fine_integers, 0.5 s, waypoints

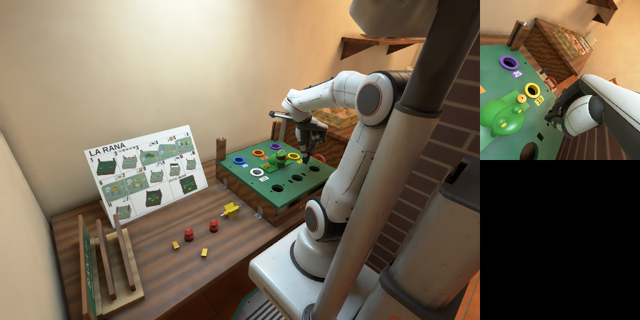R 366 -306 199, -17 -9 -98, 22 -97 5, 10, tips 21 50 176, 34 81 178, 9 82 178, -14 61 79, -31 60 72. Base. Camera -142 527 705, 64 -56 -52, -63 -77 5
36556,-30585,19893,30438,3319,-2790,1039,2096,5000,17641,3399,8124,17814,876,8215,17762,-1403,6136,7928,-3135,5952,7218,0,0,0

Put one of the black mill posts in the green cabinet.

33763,-27288,17899,30869,-152,-3173,0,2354,7172,16911,3167,6964,17408,813,7256,17350,-1420,6171,7894,-3082,5949,7222,10,5,2
